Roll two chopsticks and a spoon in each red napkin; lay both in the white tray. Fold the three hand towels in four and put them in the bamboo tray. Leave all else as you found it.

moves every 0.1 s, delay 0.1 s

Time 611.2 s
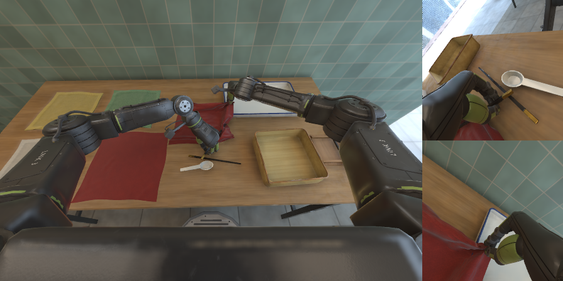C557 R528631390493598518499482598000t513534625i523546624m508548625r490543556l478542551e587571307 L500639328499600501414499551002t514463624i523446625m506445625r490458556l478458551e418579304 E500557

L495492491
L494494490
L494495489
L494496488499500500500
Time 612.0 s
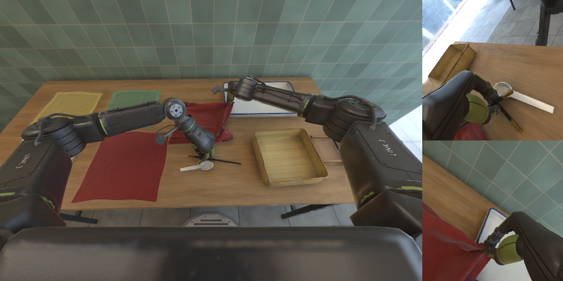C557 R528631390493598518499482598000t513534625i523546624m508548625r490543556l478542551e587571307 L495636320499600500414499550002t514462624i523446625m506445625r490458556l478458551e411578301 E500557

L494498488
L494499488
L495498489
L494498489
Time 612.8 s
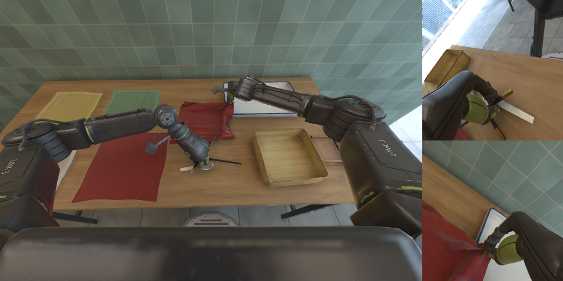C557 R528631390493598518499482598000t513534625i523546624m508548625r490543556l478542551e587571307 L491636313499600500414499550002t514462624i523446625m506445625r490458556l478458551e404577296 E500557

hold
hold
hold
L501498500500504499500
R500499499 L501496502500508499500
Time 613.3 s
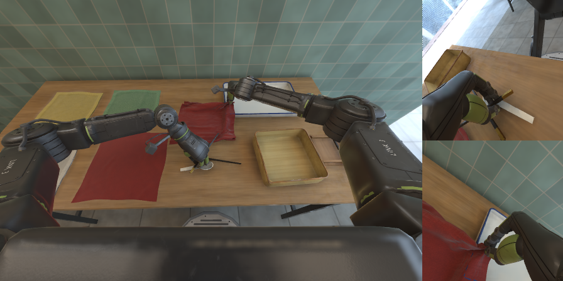C557 R528631390493598518499482598000t513534625i523546624m508548625r490543556l478542551e587571307 L490636313499600500414499551002t514462624i523446625m506445625r490457556l478458551e404577296 E500557

L501496504501510500500e509496508
R501500500 L501496504501511500500e510495509
L501496503500512500500
R500500499 L501496504500512500500
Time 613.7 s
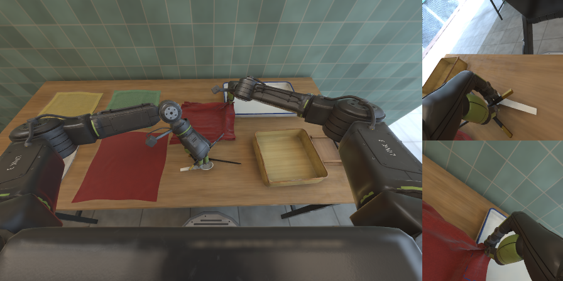C557 R528631391493598518499482598000t513534625i523546624m508548625r490543556l478542551e586571307 L491634314500600500423500564002t514462624i523446625m506445625r490457556l478458551e407576299 E500557

R499499499 L501496505500512500500
R500499500 L501497504500512500500m499506496
R500499500 L501497504500513500500
L501497505500514500500
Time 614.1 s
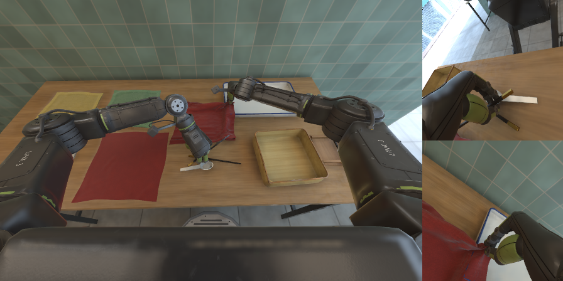C557 R528631391493598518499482598000t513534625i523546624m508548625r490543556l478542551e586571307 L491633316501600500437500577002t514462624i523446625m506446625r490457556l478458551e413576302 E500557

R500500500 L501498506500514500500t502492497m500503499
L501499505501514500500
L501499505501514500500t501498500i500501500m501500501
R500500499 L501499506500515501500t500500501i501500500m500499501l500500501
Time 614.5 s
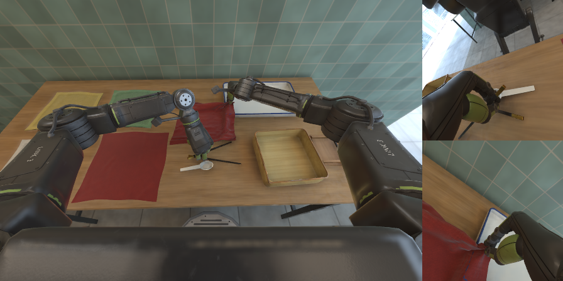C557 R528632391493598518499482598000t513534625i523546624m508548625r490543556l478542551e586571307 L492632320501600500457500590000t515458622i523448624m506448624r490457556l478458551e420575306 E500557

R500500500 L501500507500517501500r500501501l501501501
L501500508501518500500t500498500i500501500m500501500
L501500509501518500500i499502500
R499500499 L501501508500518500500t501497499r500500501e523494508
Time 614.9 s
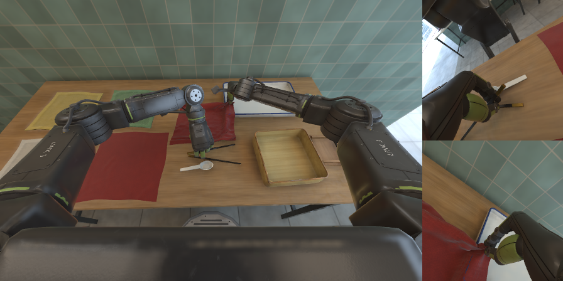C557 R528632391493598518499482598000t513534625i523546624m508548625r490543556l478542551e585571307 L492633323501600500479500598000t515458623i524447625m506448624r490458557l479459552e427575309 E500557

L501501508500517500500i499503499m500502500
R500500500 L501501508500516500500
R500500500 L501502506501514501500m500502499
L501502505501511501500
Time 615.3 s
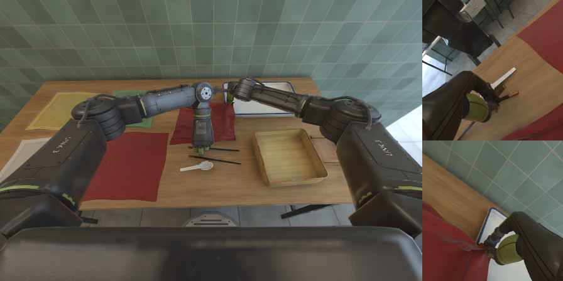C557 R528633392493598518499482598000t513534625i523546624m508548625r490543556l478542551e585571307 L493634327501600499505501600000t515458623i523448625m506449625r490458558l479459552e436573311 E500557

R500500499 L501502504500508500500t500496499
R500500500 L500503503500506500500
R499501500 L500504501
R499501500 L500506500
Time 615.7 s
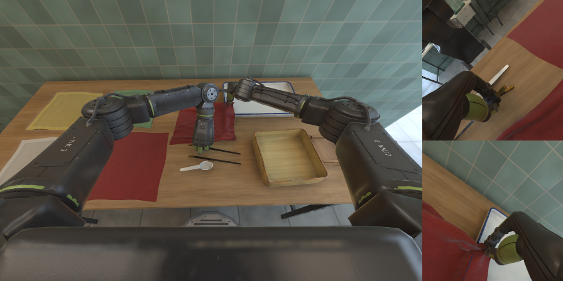C557 R528633392493598518499482598000t513534625i523546624m508548625r490543556l478542551e585572307 L493635329500600499516501599000t515458623i523448625m506449624r490458558l479459552e441573312 E500557

R500501500 L500508499
R500501500 L500509499r500500499
L500506499
Li500503499m500502499
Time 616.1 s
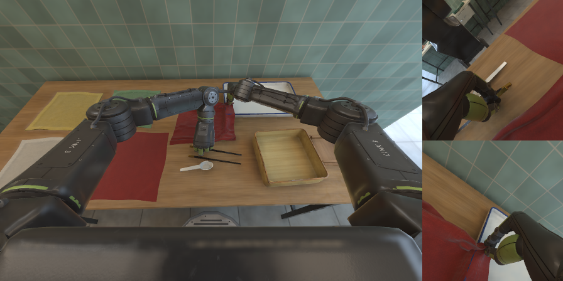C557 R528634393493598518499482598000t513534625i523546624m508548625r490543556l478542551e584572307 L493639329500600499516501599000t515458623i523448625m506449624r490458557l479459552e443574312 E500557

Lt501495498r500499499
Ll500499500
Li499503499
Ll500499499
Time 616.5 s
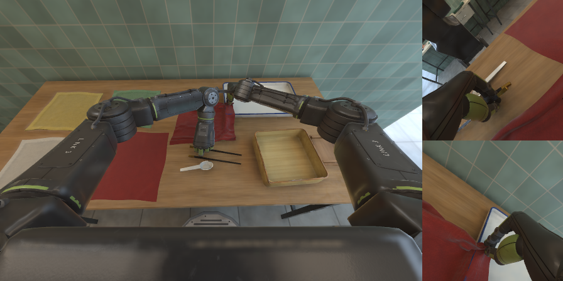C557 R528634393493598518499482598000t513534625i523546624m508548625r490543556l478542551e584572307 L493639329500600500516500599000t515457623i524449625m506449624r490457557l478459552e443575311 E500557

R499499499
Lt501495498m499503499
Lt501494498
R499498498
hold
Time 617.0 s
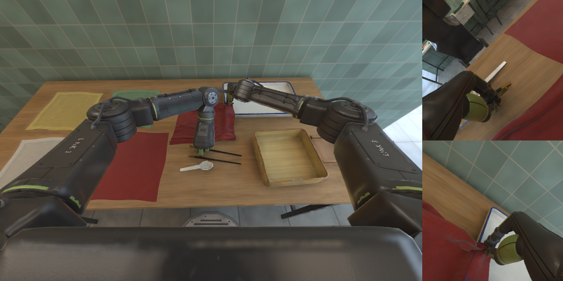C557 R527634392493598518499482598000t513534625i523546624m508548625r490543556l478542551e584572307 L493639329500600500516500599000t515457623i524449625m506450624r490457556l478458551e443575311 E500557

Li499504499
hold
Lt501493498
L499500499i499504498
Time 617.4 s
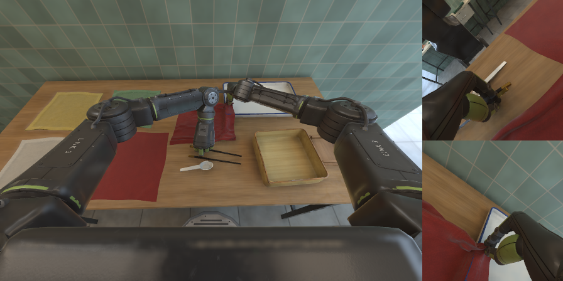C557 R527634392493598518499482598000t513534625i523546624m508548625r490543556l478542551e584572307 L493639329500600500516500599000t515457623i524449625m505450624r490457556l478458551e443575311 E500557

L499502499
L499503499m500503498
L500504498t501493497
Lt501492497
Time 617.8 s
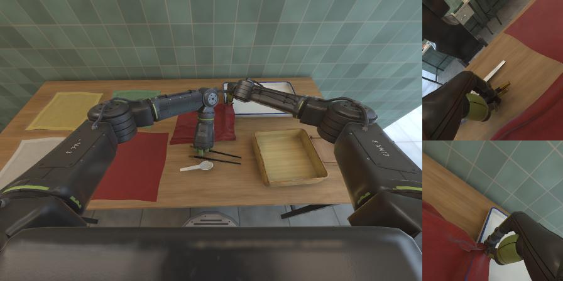C557 R527634392493598518499482598000t513534625i523546624m508548625r490543556l478542551e584572307 L493640330500600500516500599000t515457623i524449625m506450624r490457556l478458551e443575311 E500557

L500501499i499504499
hold
hold
L500499499
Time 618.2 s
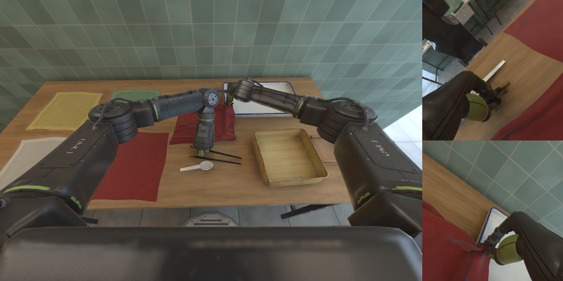C557 R527634393493598518499482598000t513534625i523546624m508548625r490543556l478542551e584572308 L493641330500600500516500599000t515457623i524450625m506450624r490457556l478458551e443576311 E500557

hold
hold
hold
R500499500t503521493 Lt501494498m500503499
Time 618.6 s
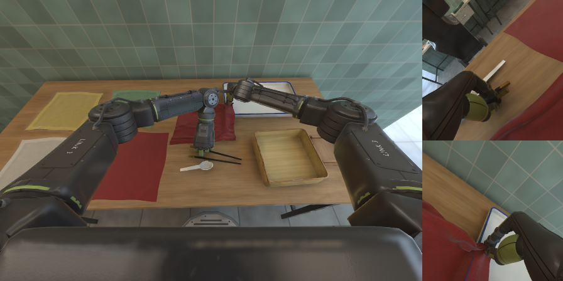C557 R527634392493598518499482598000t513534625i523546624m508548625r490543556l478542551e584572307 L493641330500600500516500599000t515457623i524449625m506450624r490457556l478458551e443576311 E500557

R500499501t503513496i500500499m499499498r500499502l500499501 Lt500498500i500501500m500501500
R499499501t502499498i502516503m499512500r500498506l501498506 Lt500501500i500499500m500499500
R499498501t502489499i502523502m500521500r500497506l501498505 Lt500503500i500496500m500497500
R499498501t501485500i501524500m500522500r500499507l500499503 Lt500505499i501494500m500495499
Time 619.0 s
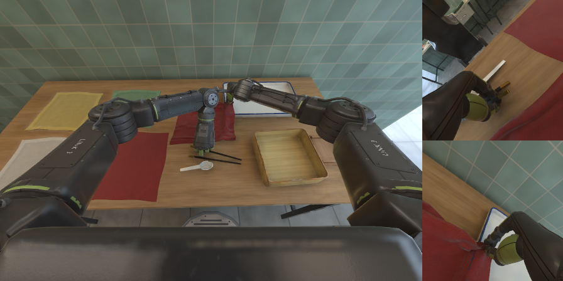C557 R527634393493598518499482598011t515533624i524558628m507559625r490540561l479540555e583572308 L493641330500600500516500599000t515459624i524448625m506448624r490457556l478458551e443576311 E500557

R499498501t500489501i499511498m499513500l500500502 Lt500510500i501485500m500489500r500501502l500502503
R499498501i500507499r500501503 L499499499t500509501i500485500m500490501r500502506l500501503
R500498501r500500502l500500502 Lt500507501i499487499r500501505l501502506
R500498501i500502500r500500501l500500502 Li499495500m501497501l500501503
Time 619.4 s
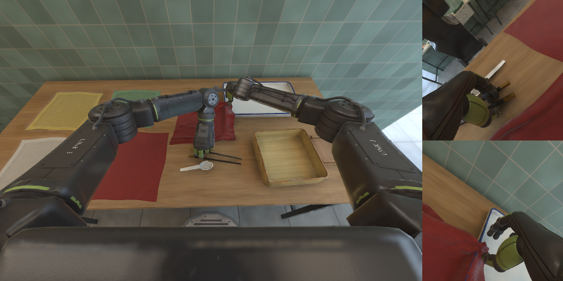C557 R527634394493598518499482598035t515521625i524572626m506572625r490540566l478539558e582572308 L493641330500600500516500599018t515468624i524433625m506437625r490459561l478460555e443576311 E500557

R500498501 Lt500503501i500502501r500500502l500500503
Lt500503501i500504501r500500502l500500502
Rl501500501 Li500504500r500500502
Lt500503500r500500502
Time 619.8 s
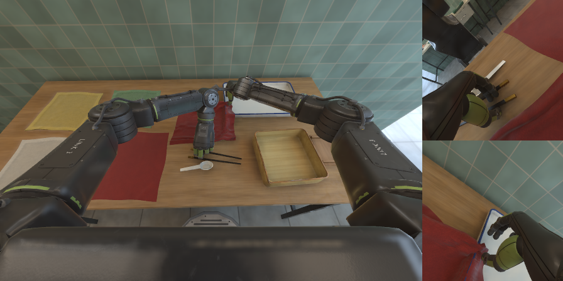C557 R527634395493598518499482598036t515521625i524572626m506572625r490540566l478539559e582572308 L493640330500600500516500599020t515470624i524434625m507436625r490459563l478460558e443576311 E500557

R499499499 Li500501500l501500501
R499497499 L499498499r500501501
R500487499 L500490499r500501501
R500478499 L500480499t501500500l500501501
R500478498 L498478499500499499500t500499500
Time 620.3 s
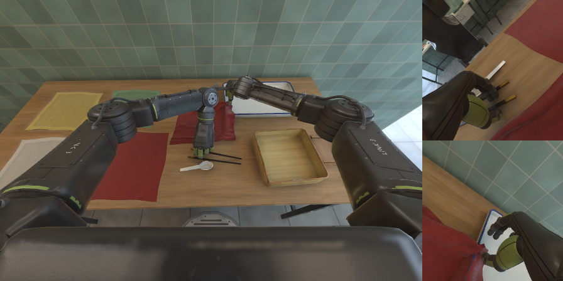C557 R527632395493598518499482598036t515521625i524572626m506572625r490540566l479539560e582571308 L493639330500600500516500599021t515472624i524436625m507436625r490459565l479460559e443575311 E500557

R500483497 L496481500500497499500
R502487495499500499500 L492483500500495500500t500499500
R503488494 L488484501500492501500
R504489492499500500500 L484485502500488500500
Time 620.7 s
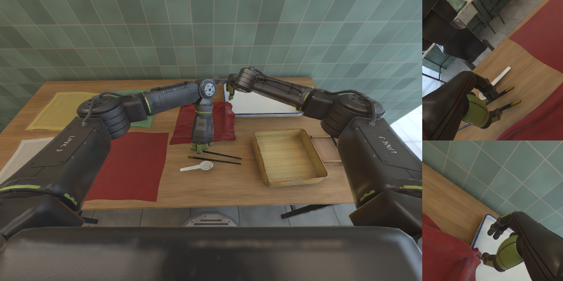C557 R528624394493598517499483598036t515521625i524572626m506572625r490540566l479539560e586567308 L491630330500600500510500599020t515471624i524436625m507436625r490460566l479461560e436571312 E500557

R504490490499500500500 L481486503500485500500
R505491490498500499500e508492499 L478487503500483500500e473493495
R505492489e507492499 L477489504500482500500e472493494
R505493489499500499500 L477490503500482500500
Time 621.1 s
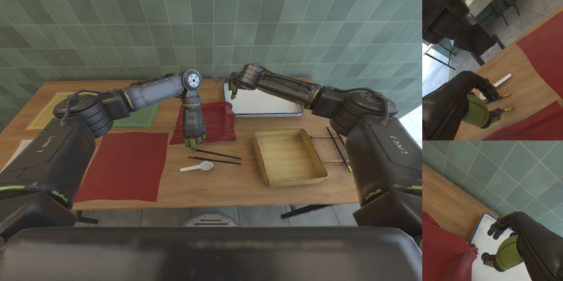C557 R530620391494599515499484599036t515521625i524572626m506572625r490540566l479539560e589565308 L484625331500600500490500600020t515471624i524436625m507436625r490460566l479461560e427569310 E500557

R504494488499500499500 L479490503500482500500
R503493489499500499500 L481492503500483500500
R503493490498500499500 L483493502500485500500
R502493490 L484494501500485500500
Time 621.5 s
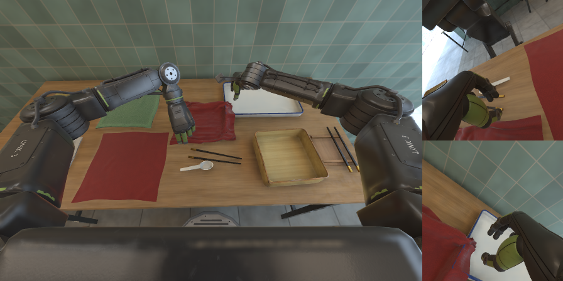C557 R532617386495599514499486599036t515521625i524572626m506572625r490540566l479539560e593563306 L474621333500600500461500592020t515471624i524436625m507436625r490460566l479461560e413567305 E500557

R503494490 L484494502500485500500
R502494490499500499500 L485494502500485500500
R502494490 L486493501500485500500e483495490
R502494490499500500500 L486494501500485500500e483495489
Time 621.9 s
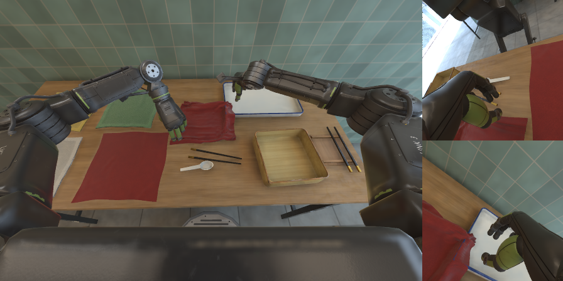C557 R533615382496599512498488599036t515521625i524572626m506572625r490540566l479539560e595562305 L468618335500600500444500583020t515471624i524436625m507436625r490460566l479461560e407567302 E500557

R502494490499500500500 L485494502500485500500e484496489
R501494490499500499500 L486495502500485500500
R501494490499500499500 L487495501500485500500
R502495491499500499500 L487495501500485500500
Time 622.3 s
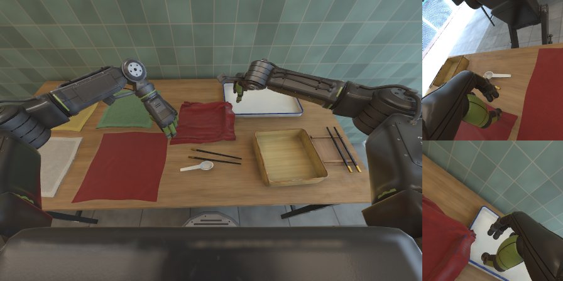C557 R533613378497599511498489599036t515521625i524572626m506572625r490540566l479539560e598561304 L461617336500600500426500567020t515471624i524436625m507436625r490460566l479461560e399565297 E500557

R502496491499500499500 L488495501500485500500
R502496490 L489496501500486500500
R501496490499500500500 L489496501500487500500
R501496491 L489496501500487500500
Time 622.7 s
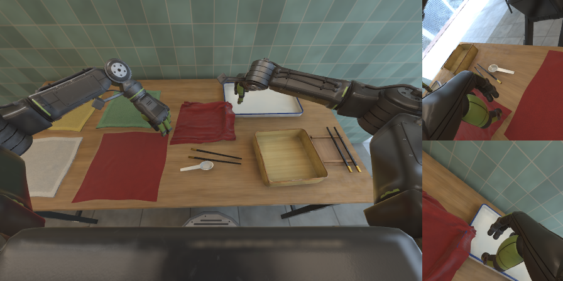C557 R534612374498600509498491600036t515521625i524572626m506572625r490540566l479539560e599560303 L456615337500600500413500549020t515471624i524436625m507436625r490460566l479461560e393564291 E500557

R502497491499500499500 L490497500501487500500
R502498491 L491498500501487500500
R501498491499500499500 L492498500500487500500
R501498492 L493498500500488500500
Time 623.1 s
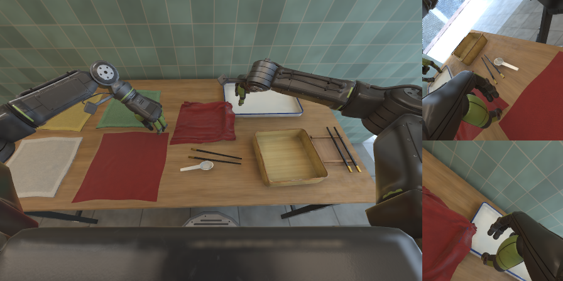C557 R534611371499600508498492600036t515521625i524572626m506572625r490540566l479539560e601559303 L452614337500600501405500530020t515471624i524436625m507436625r490460566l479461560e388563285 E500557

R500498492 L493498500500489500500e493495492
R501499493 L494498500500490500500
R501499493499501499500 L495498500500491500500
Re499497501 L497498499500494500500
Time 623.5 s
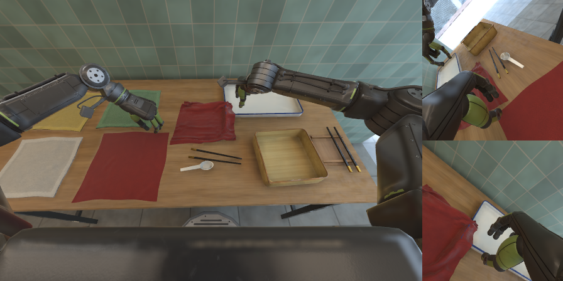C557 R534610368500600508498492600036t515521625i524572626m506572625r490540566l479539560e602559302 L448614338500600501401500513020t515471624i524436625m507436625r490460566l479461560e384562281 E500557

R500499498500500500500 L499499499
hold
R501499499
hold
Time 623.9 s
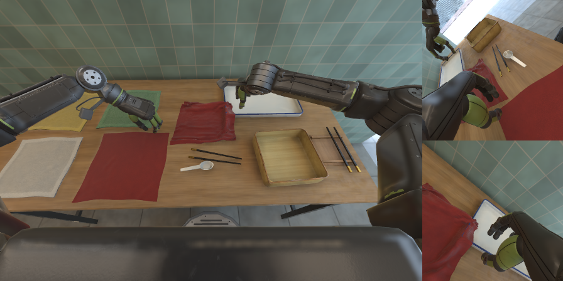C557 R534611367500600507499493600036t515521625i524572626m506572625r490540566l479539560e602559302 L447614338500600500400500508020t515471624i524436625m507436625r490460566l479461560e383562280 E500557

hold
hold
R501498499 L502499499
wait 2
R501499499
